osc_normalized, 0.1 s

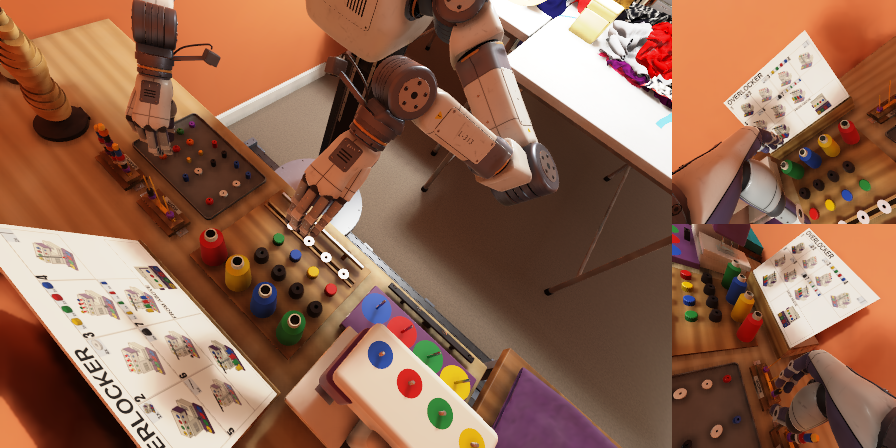R 558 -70 930, 0 0 -100, 77 64 0, 22, tips 14 28 125, 23 65 126, 6 65 125, -10 41 65, -21 39 58. L 500 290 1074, 0 0 -100, -100 0 0, 96, tips 15 12 123, 21 -106 124, 4 -106 125, -13 -107 122, -28 -104 102. Base. Camera 790 448 1550, -50 -19 -85, -65 73 22

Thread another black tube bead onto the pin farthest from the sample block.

[-0.116, -0.013, -0.072, 0.000, 0.000, 0.000, 0.53, 0.000, 0.000, 0.000, 0.000, 0.000, 0.000, 0.000, 0.000, 0.000, 0.000, 0.000, 0.000, 0.000, 0.000, 0.000, 0.000, 0.000, 0.000, 0.000, 0.000, 0.000, -1.00, 0.000, 0.000, 0.000, 0.000, 0.000, 0.000, 0.000, 0.000, 0.000, 0.000, 0.000, 0.000, 0.000, 0.000, 0.000, 0.000, 0.000, 0.000]
